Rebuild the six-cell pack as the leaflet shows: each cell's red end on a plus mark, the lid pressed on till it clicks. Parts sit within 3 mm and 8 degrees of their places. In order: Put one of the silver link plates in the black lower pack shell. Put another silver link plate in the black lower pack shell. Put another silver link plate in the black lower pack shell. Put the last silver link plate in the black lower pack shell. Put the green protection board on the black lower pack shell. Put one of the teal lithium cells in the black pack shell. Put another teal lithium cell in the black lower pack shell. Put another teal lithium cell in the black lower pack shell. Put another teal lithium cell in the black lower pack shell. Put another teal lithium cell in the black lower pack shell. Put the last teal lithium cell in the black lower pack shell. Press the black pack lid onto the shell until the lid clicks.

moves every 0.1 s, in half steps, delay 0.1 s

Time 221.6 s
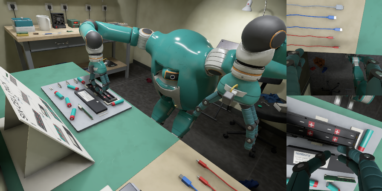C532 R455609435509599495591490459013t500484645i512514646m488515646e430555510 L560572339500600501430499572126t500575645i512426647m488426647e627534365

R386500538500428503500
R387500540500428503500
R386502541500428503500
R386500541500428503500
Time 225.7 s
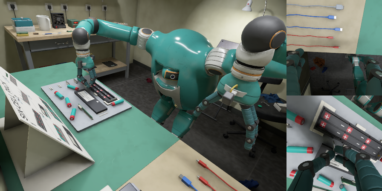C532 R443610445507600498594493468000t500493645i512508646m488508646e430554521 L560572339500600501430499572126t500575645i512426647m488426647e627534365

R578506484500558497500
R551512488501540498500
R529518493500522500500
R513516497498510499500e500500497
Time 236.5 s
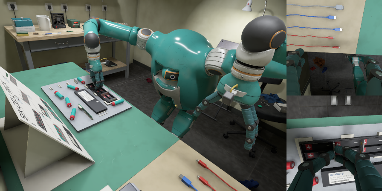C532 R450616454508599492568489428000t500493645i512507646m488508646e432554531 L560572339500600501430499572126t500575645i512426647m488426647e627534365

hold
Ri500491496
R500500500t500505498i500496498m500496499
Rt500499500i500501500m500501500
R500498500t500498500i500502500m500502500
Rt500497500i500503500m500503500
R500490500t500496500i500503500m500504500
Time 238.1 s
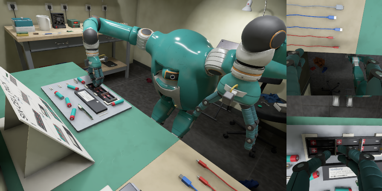C532 R447611455508599493575489435013t500484646i512515647m488515646e432553533 L560572339500600501430499572126t500575645i512426647m488426647e627534365

R443494526502426501500
R437498529502418501500
R435500529500414503500e502500510
R436500528500414503500e502498507
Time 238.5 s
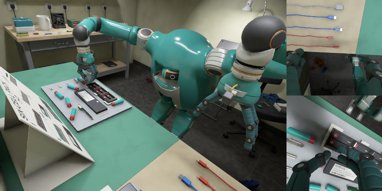C532 R436609460510599498598490481013t500484646i512515647m488515646e433553536 L560572339500600501430499572126t500575645i512426647m488426647e627534365

R437500529500414503500e502498507
R439500530499416504500e502500510
R447500524497428503500e502500507
R459506518499442502500
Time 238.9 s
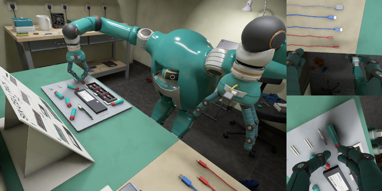C532 R422609467507600504590492543013t500484646i512515647m488515646e433553538 L560572339500600501430499572126t500575645i512426647m488426647e627534365

R474512513502462501500
R485516509502478501500
R495516503
R497510500499498502500
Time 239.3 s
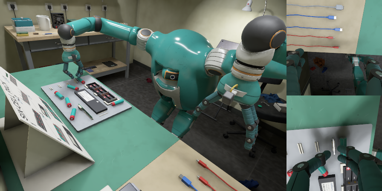C532 R416612470506600506573492568013t500484646i512515647m488515646e433554538 L560572339500600501430499572126t500575645i512426647m488426647e627534365

hold
R500502500500500500500
hold
hold
R500506500
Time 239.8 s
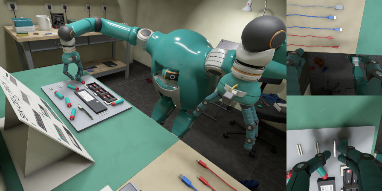C532 R415613470505600505572492569013t500484646i512515647m488515646e433554538 L560572339500600501430499572126t500575645i512426647m488426647e627534365

R500514500
R501518498
R501518498t500505500i500496500m500496500
R500514500i500495500m500495500
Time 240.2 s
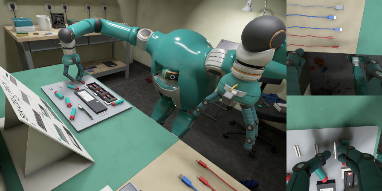C532 R415616470505600505572492569013t500484646i512515647m488515646e433555538 L560572339500600501430499572126t500575645i512426647m488426647e627534365

R500510500t500505500i500495500
Rt500505500i500495500m500495500
Rt500505500i500495500m500495500
Rt500505500i500495500m500495500
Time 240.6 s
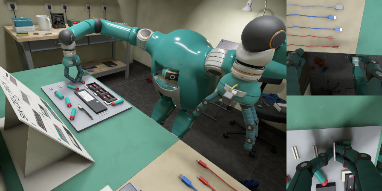C532 R415618470505600506572492569002t500490646i512509647m488509647e433556538 L560572339500600501430499572126t500575645i512426647m488426647e627534365

Rt500502499i500498499m500498499
R500500500t500506496i500495497m500496497
Rt500510494i500492496m500492496
R500498500t500511494i500491496
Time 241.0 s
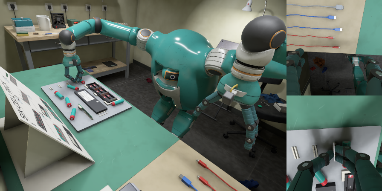C532 R416618470505600506572492569000t500492645i512508647m488508646e433556538 L560572339500600501430499572126t500575645i512426647m488426647e627534365

R500490500t500510495m500492497
R500478500500502500500i500491496
R504466498500512500500
R511462499500526500500
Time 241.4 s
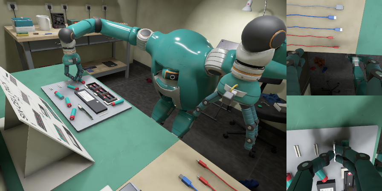C532 R416614470505600505573492568000t500493645i512507646m488508646e433555538 L560572339500600501430499572126t500575645i512426647m488426647e627534365

R521472496500544500500
R529486496500562500500
R535496495500574500500
R541500495500582500500e507484514
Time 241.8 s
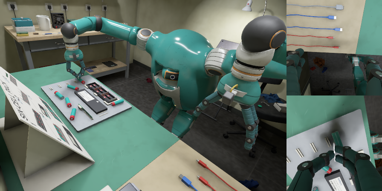C532 R421609469506600503593493536000t500493645i512507646m488508646e434553539 L560572339500600501430499572126t500575645i512426647m488426647e627534365

R542500493500586500500e505488512
R541498495500586500500e505492512
R541500495498586499500e505494512
R539502493498584499500e505490509
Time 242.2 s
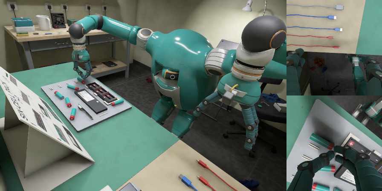C532 R430609468506600498597493475000t500493645i512507646m488508646e435551542 L560572339500600501430499572126t500575645i512426647m488426647e627534365

R533504494500572500500e503492505
R527508496500556500500e502498501
R518514497500538497500
R511516499498522499500
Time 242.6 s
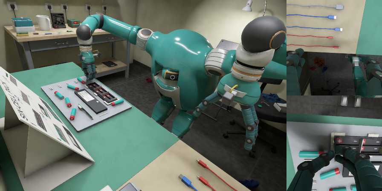C532 R436611466504600495573493432000t500493645i512507646m488508646e436550543 L560572339500600501431499572126t500575645i512426647m488426647e627535365

R504516501
R500508500500502500500
hold
R500502500
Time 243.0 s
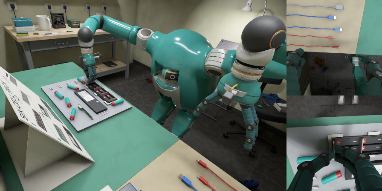C532 R437613466505600494569493428000t500493645i512507646m488508646e435550544 L560572339500600501430499572126t500575645i512426647m488426647e627534365

hold
hold
hold
R500502500500502500500
R501504498501502498500
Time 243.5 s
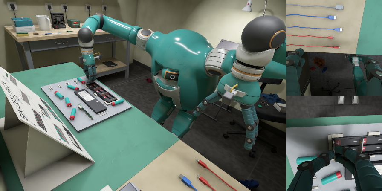C532 R437613466505600494569493428000t500493645i512507646m488508646e436550544 L560572339500600501430499572126t500575645i512426647m488426647e627534365

R501506498
R500506500
R500506500
R500506500
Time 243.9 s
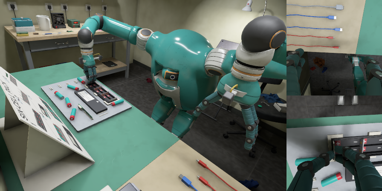C532 R437615466505600495568493427000t500493645i512507646m488508646e435551543 L560572339500600501430499572126t500575645i512426647m488426647e627534365

R500506500
R500506500t500509496m500491496
R500506500
R500506500
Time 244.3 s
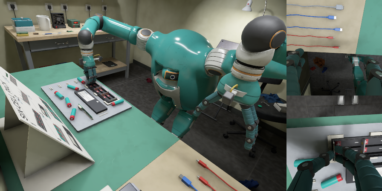C532 R437616466505600495568493427000t500493645i512507646m488507646e435551543 L560572339500600501430499572126t500575645i512426647m488426647e627534365

hold
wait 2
R500498500t500505498i500496498m500496498
Rt500501500i500499500m500499500
R500498500t500498500i500502500m500502500
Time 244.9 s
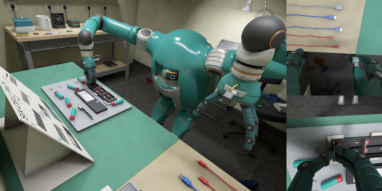C532 R437617466505600495568493427000t500493645i512507646m488507646e435551543 L560572339500600501430499572126t500575645i512426647m488426647e627534365

R500498500t500497500i500503500m500503500
R500490500t500496500i500504500m500504500
R500482500t500494500i500505500m500505500
R500486500
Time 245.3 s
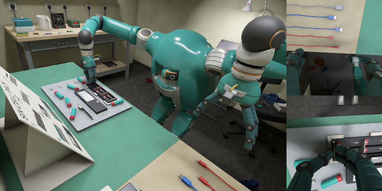C532 R437616466505600495568493427003t500490645i512510647m488510646e435551543 L560572339500600501430499572126t500575645i512426647m488426647e627534365

Rt500496500i500503500m500503500
hold
hold
R500490500
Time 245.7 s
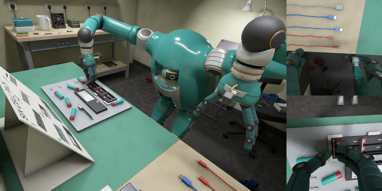C532 R437614466505600495568493427013t500484645i512514647m488514646e435551543 L560572339500600501430499572126t500575645i512426647m488426647e627534365

R501480498
R503480484500490500500
R506484464500474500500
R509492435502454501500
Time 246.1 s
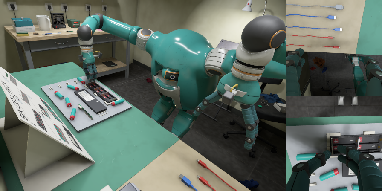C532 R438610464506600495572493431013t500484645i512515647m488515646e435550542 L560572339500600501430499572126t500575645i512426647m488426647e627534365

R513498412500438500500
R518500396500426500500
R520500387499418502500e490518373
R520500382499414502500
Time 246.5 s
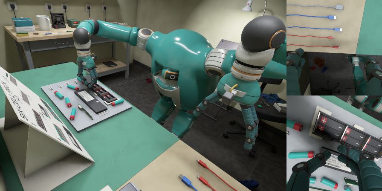C532 R441610445507600499596493473013t500484645i512515647m488515646e430555523 L560572339500600501430500572126t500575645i512426647m488426647e627534365

R520500382499414502500
R520502382499416502500
R519500386497418500500
R517502403497428500500
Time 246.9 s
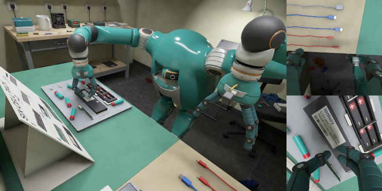C532 R445609419507600503593493535013t500484645i512515647m488515646e433559494 L560572339500600501430500572126t500575645i512426647m488426647e627534365

R512504425499444502500
R508512449499462502500
R504516473499478502500
R502514488
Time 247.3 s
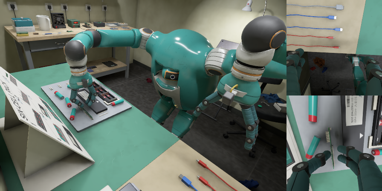C532 R448611404505600505574493567013t500484645i512515647m488515646e441560476 L560572339500600501430499572126t500575645i512426647m488426647e627534365

R501510496
hold
hold
hold
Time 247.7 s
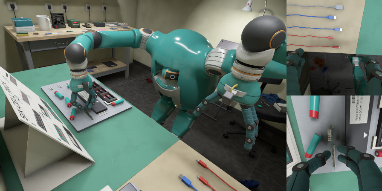C532 R448613404505600505573493568013t500484645i512515647m488515646e441562475 L560572339500600501431499572126t500575645i512426647m488426647e627534365

R499506502500498500500
R497514500e499500504
R497518500
R500516500t500504500i500496500m500496500
R500514500i500495500
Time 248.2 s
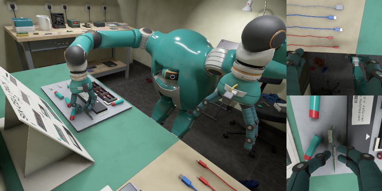C532 R447615404505600505572493569013t500484645i512515647m488515646e441562475 L560572339500600501430499572126t500575645i512426647m488426647e627534365

R500510500t500504500i500495500m500496500
Rt500504500i500495500m500495500
Rt500504500i500495500m500495500
Rt500504500i500495500m500495500
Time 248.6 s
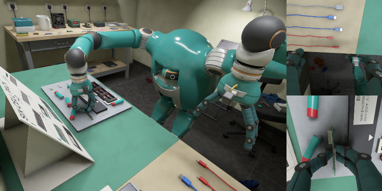C532 R447617404505600505572493569004t500489645i512510647m488510646e441563475 L560572339500600501430499572126t500575645i512426647m488426647e627534365

Rt500504500i500496500m500495500
Rt500502499i500498499m500499499
Rt500507497i500494497m500496498
R500498500t500511494i500491495m500492496
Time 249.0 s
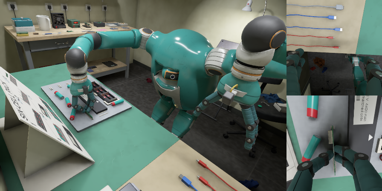C532 R447617404505600505572493569000t500491646i512507647m488507647e441563475 L560572339500600501430499572126t500575645i512426647m488426647e627534365

R500490500t500512494i500490495m500491496
R500478503t500512494i500490495m500490496
R502468517m500491496
R504462537i500490496
